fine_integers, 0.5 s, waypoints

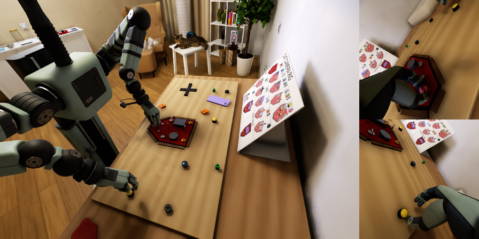R 428 -292 68, 0 0 -100, 94 34 0, 33, tips 13 17 104, 20 62 105, 5 62 105, -8 34 56. L 364 41 38, 2 -5 -100, -94 34 -4, 13, tips 11 -26 104, 20 -52 105, 5 -52 104, -9 -37 46. Base. Camera 743 -467 590, -31 68 -66, 94 32 -11
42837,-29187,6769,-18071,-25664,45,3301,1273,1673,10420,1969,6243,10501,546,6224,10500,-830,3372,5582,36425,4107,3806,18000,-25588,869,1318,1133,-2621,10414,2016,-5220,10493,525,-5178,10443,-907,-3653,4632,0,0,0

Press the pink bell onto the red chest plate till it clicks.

42955,-29208,6716,-18066,-25657,55,3332,1293,1632,10406,1967,6184,10548,541,6200,10481,-906,3373,5537,36411,4117,3358,17972,-25555,752,51,1166,-3039,10260,1981,-4991,10385,542,-4985,10329,-910,-3656,4624,1,0,-1
